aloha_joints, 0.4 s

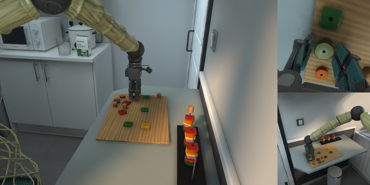R joints 116 16 41 84 -54 -56 67, 844 -62 33, -1 1 -100, -37 -93 0, 50. Torso joints 685. Camera 637 -1072 525, 20 88 -43, 98 -22 1
[2.028, 0.271, 0.711, 1.465, -0.935, -0.984, 1.174, 0.44, 0.685]

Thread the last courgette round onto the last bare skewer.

[2.027, 0.271, 0.711, 1.464, -0.936, -0.983, 1.174, 0.31, 0.685]
